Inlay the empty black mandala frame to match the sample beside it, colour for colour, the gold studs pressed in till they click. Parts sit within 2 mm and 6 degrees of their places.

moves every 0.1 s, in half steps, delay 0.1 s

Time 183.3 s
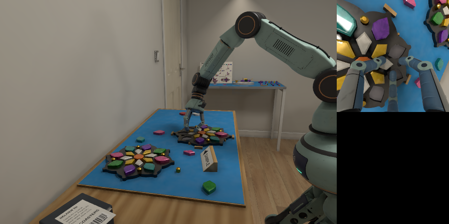C515 R522590514473588461405481525034t500474647i521512646m478513646e585475495

R422494530504522499500m499500501
R405500536506528500500
R395502537507532501500
R397504539507532501500
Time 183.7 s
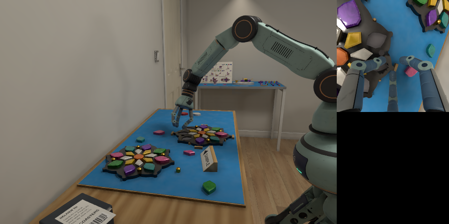C515 R506587520468589469410481539036t500474647i522513647m477513647e580481495

R408508533507528501500
R432514526506520500500
R453516516504514501500
R477512509
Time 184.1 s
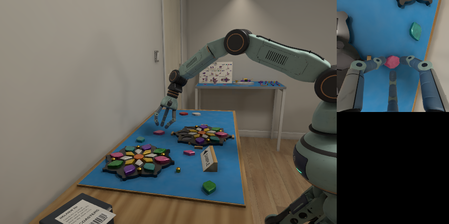C515 R486589527463591479419480555036t500474647i522513647m477513647e573493496

R492506503501504501500
R499502501
R500502500
hold
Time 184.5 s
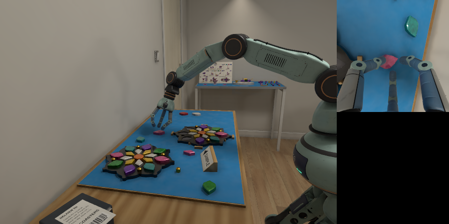C515 R483591528462591481421479558036t500474647i522513647m477513647e571496496

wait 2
R499502499t500495500i505503500m495503500
R496504499t500491500i508505500m492504500
R494510497
R494514497
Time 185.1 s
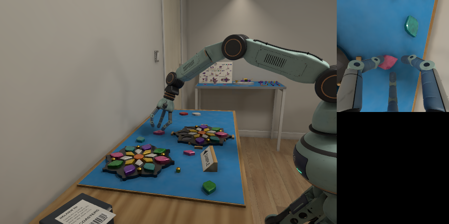C515 R482591528462591481421479558048t500467647i527516647m472516647e571497496

R493514496t500499500
R493512496500502500500
R493514496
R496514496
